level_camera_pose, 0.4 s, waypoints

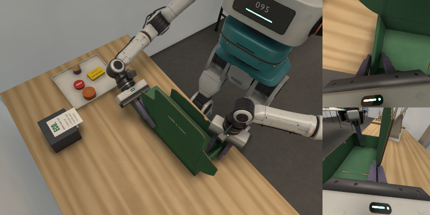R 8 880 481, 59 43 -68, -76 1 -65, 3. L 240 919 382, -15 98 -14, -84 -5 54, 40. Base. Camera 947, 3 85 53, 100 -4 0
R502720370559543432424501435003 L560730345485598486416495554040 B500500500

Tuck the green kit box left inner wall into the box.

R502720370560543432425500434000 L559729343485598486433500575023
